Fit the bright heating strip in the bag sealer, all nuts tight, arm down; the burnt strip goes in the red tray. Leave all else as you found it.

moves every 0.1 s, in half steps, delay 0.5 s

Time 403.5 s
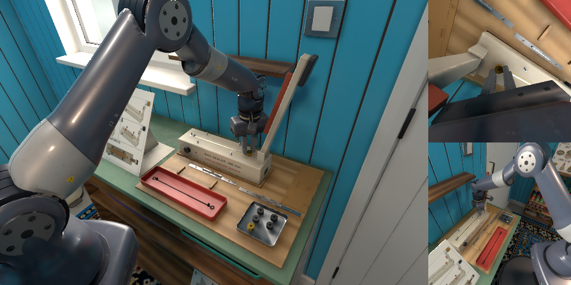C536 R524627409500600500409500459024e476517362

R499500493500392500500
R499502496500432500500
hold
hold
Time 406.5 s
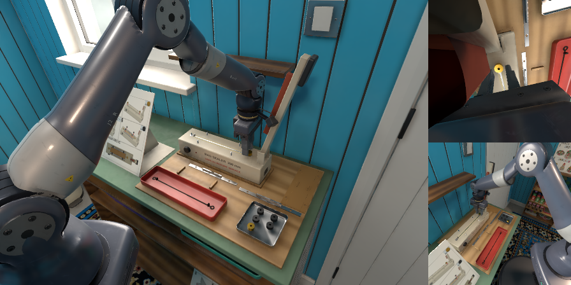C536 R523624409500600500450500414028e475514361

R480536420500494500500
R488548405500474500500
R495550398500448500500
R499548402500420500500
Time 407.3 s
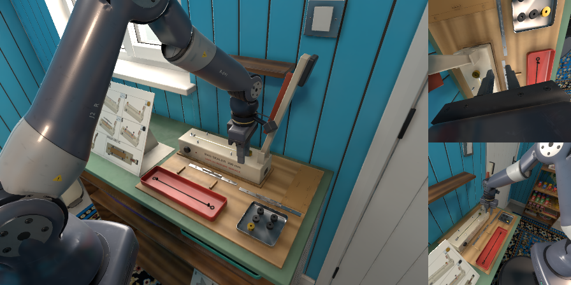C536 R517622387500600500463500407028e473503348

R501538422499414499500
R501530439499438499500
R500520459499462501500
R499510482499484501500
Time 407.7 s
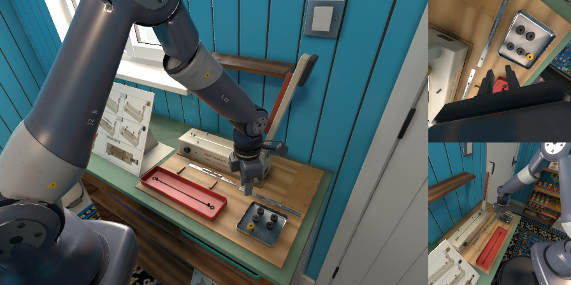C536 R518632366500600501536501407028e479504341

hold
hold
hold
hold
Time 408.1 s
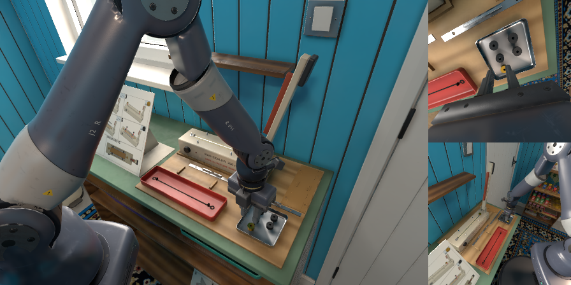C536 R518639351500600500581500441028e484506335

hold
R501502501
hold
hold
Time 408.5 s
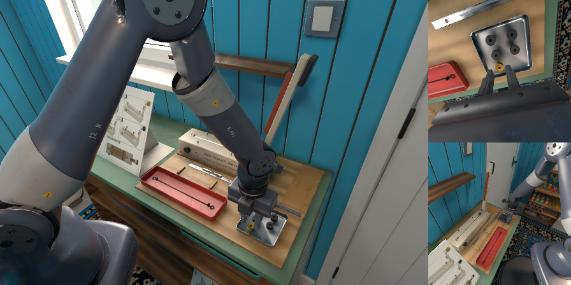C536 R518640350499600500583500444028e484506335

hold
R497512500
R500522500500500497500
R500522500
R499518499
hold
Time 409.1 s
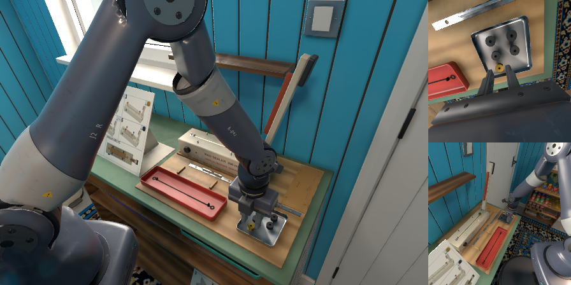C536 R519640350499600500583500444028e484506335

R500504500
hold
hold
R497502500500500500488
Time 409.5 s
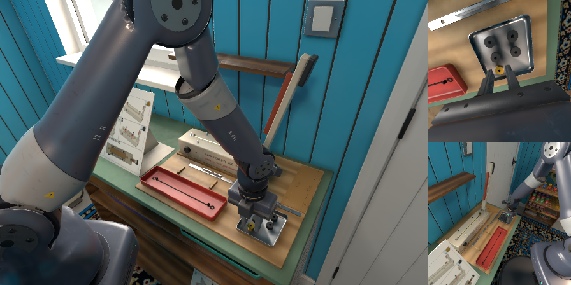C536 R519644350501600500583499444028e486509336

hold
hold
hold
R500498500
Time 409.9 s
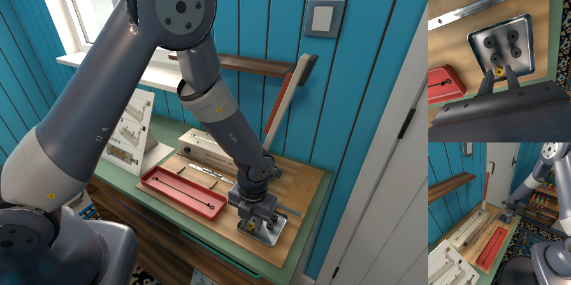C536 R519644350501600500583499444028e487509337

R500484500
R497470503500498500500
R488468517500486500500
R480470538500470500500
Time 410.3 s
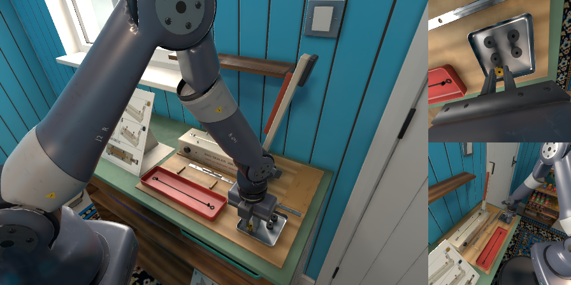C536 R519644350501600500583499444018e487509337

R468472565500450500500
R456474585500432500500
R451476595500420500500
R451478600500410500500
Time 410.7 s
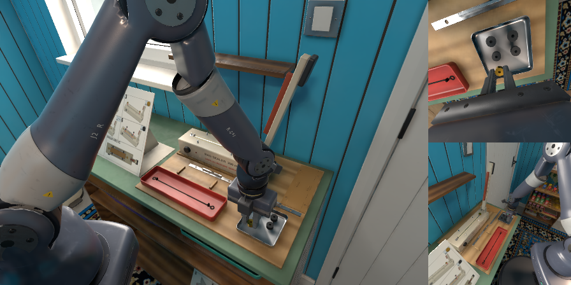C536 R518639352501600500586499448018e483505336

R450480602500404503500
R450480602500398503500
R450480599501396501500
R450478599501394501500
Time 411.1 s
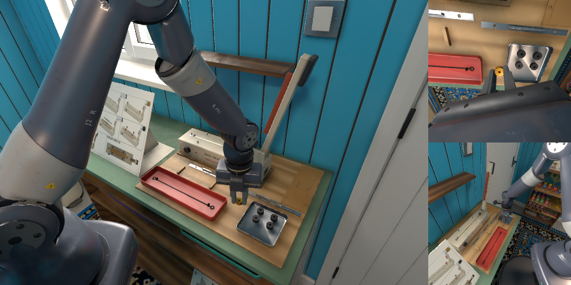C536 R509633369501600500600499494018e474502345

R450478602500394500500
R451480600500396500500
R450480599501398501500
R450480599501400501500
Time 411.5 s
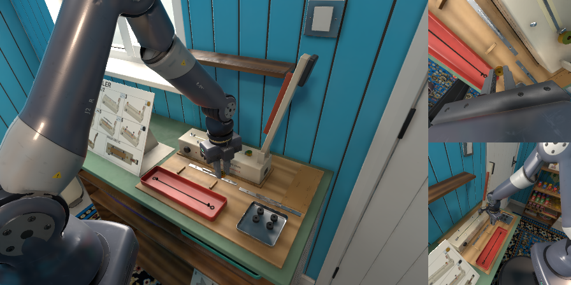C536 R498628392500600500576500565018e465502355

R450482602503404500500
R451486597503414500500
R457494586501428501500
R465504571500444500500
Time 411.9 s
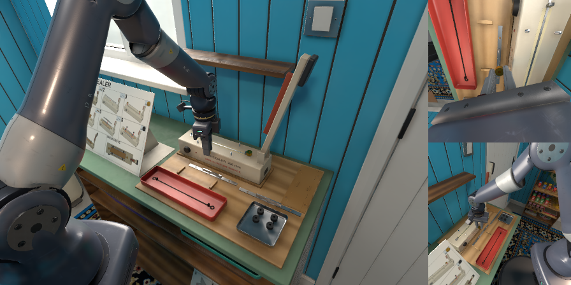C536 R487623414500600499506501600018e457504364

R477518546500462500500
R486526526501476501500
R494518511501488501500
hold
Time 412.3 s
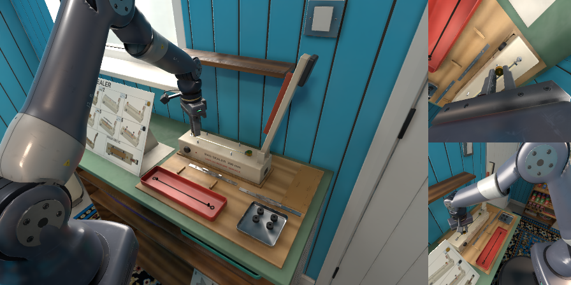C536 R477619436500600499443500582018e451511373

hold
hold
R500502497501500499500
R500504497
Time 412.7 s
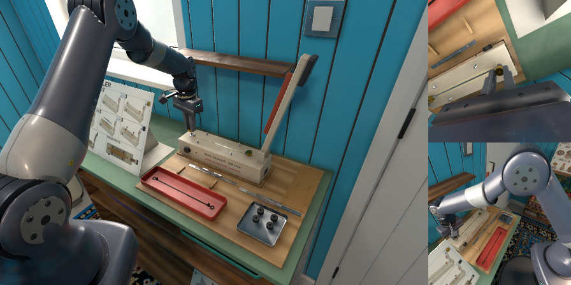C536 R473623443500600499427500569018e449517379

R501506499
R501510499
R501510499
R500510497
R500512497
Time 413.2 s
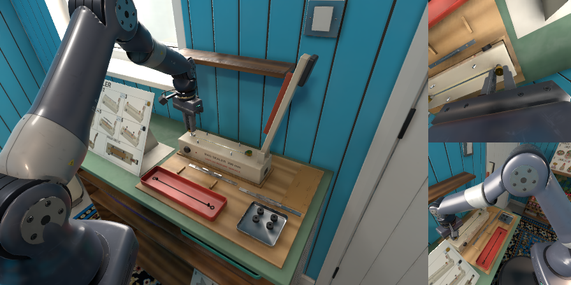C536 R473624443500600500427500568018e449516378

R500510497
hold
hold
R499504499500518500500
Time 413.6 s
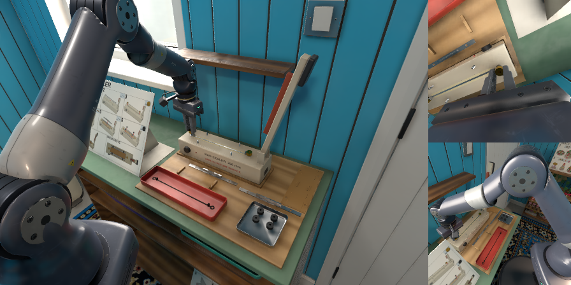C536 R474625443500600500427500569018e449517379

R499504499500540500500
R499504499501570501500
R499504499501598501500
R499504499500610500500
